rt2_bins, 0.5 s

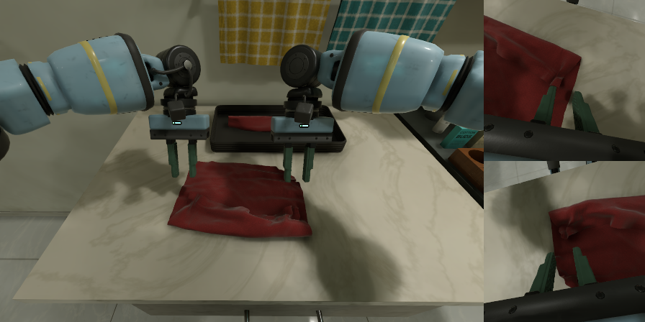R 516 -115 873, -49 0 -87, 0 100 0, 28. L 532 127 868, -49 1 -87, 1 100 0, 27. Base. Head 0 45. Camera 228 0 1203, 71 0 -71, 0 -100 0

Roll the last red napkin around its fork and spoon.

0 143 126 136 127 75 128 180 155 124 134 127 75 128 193 128 128 128 128 128
